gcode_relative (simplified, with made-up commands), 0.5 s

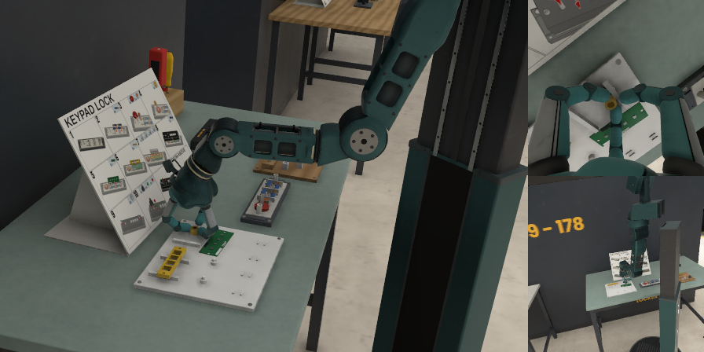R 352 -314 14, -22 -13 -97, -86 50 13, 18, tips 0 -19 136, 13 7 134, -16 9 137. Base. Camera 1160 766 744, -62 -68 -40, -76 64 9

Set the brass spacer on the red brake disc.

G91 G1 X11.6 Y-5.4 Z-0.2 A0.0 B0.0 C0.0 S2.7
